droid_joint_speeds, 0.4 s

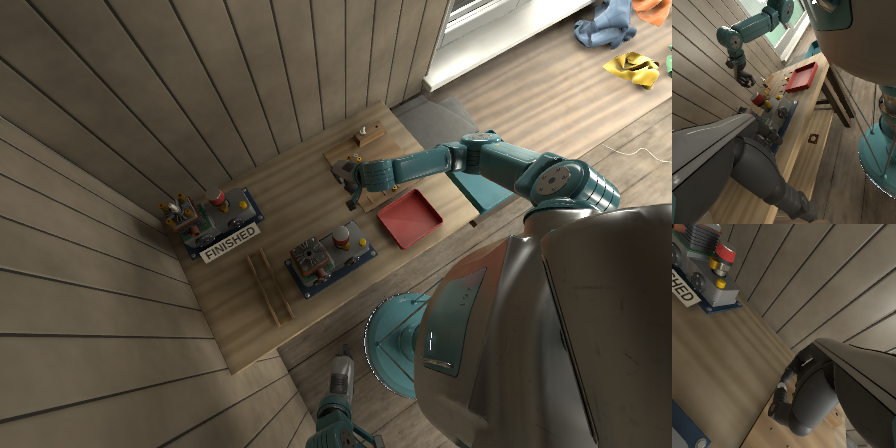R joints 28 41 -38 114 12 -91 68, 473 -280 155, 2 -1 -100, 89 -46 2, 3, tips 18 33 107, 19 58 108, 6 44 65. L joints -5 22 1 138 56 -99 -39, 280 183 173, 0 0 -100, -34 94 0, 64, tips 15 7 124, 15 -100 125, 7 -44 75. Torso joints 406. Base. Camera 303 118 993, 16 -31 -94, -92 -39 -3

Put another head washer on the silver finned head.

[0.38, -0.29, -0.24, 0.10, 0.19, -0.14, -0.41, 1.00, 0.000, 0.000, 0.000, 0.000, 0.000, 0.000, 0.000, 0.000, 0.000, 0.00, 0.00, 0.00, 0.00, 0.00, 0.00, 0.00, 0.33, 0.000, 0.000, 0.000, 0.000, 0.000, 0.000, 0.000, 0.000, 0.000, 0.001, 0.000, 0.000, 0.000]
